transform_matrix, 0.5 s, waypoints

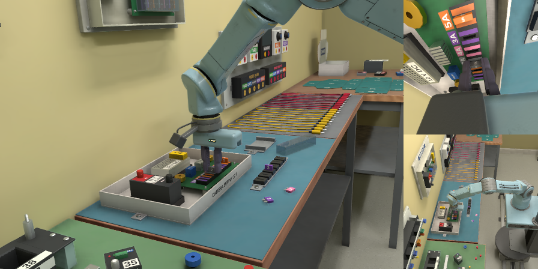R 612 140 39, 0 0 -100, -100 3 0, 17. Base. Camera 230 855 342, 47 -84 -27, -88 -47 -6
matrix: -0.028 -1.000 0.001 0.612 -1.000 0.028 -0.001 0.140 0.001 -0.001 -1.000 0.039; gripper: 0.017
base: 0.000 0.000 0.000

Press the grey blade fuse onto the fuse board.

matrix: -0.031 -1.000 0.001 0.612 -1.000 0.031 -0.002 0.140 0.002 -0.001 -1.000 0.039; gripper: 0.028
